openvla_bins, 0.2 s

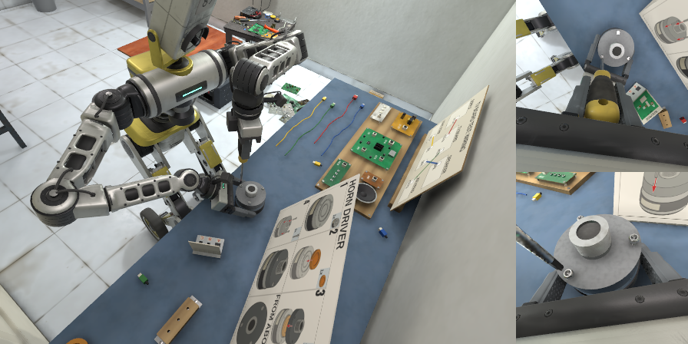R -26 85 880, 81 31 50, 9 78 -62, 92. L -36 -60 740, -10 63 77, 23 76 -60, 32. Base. Camera 1538, 10 -63 -77

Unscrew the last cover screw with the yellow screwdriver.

128 128 128 128 128 128 204 127 129 128 118 179 191 41 128 128 128
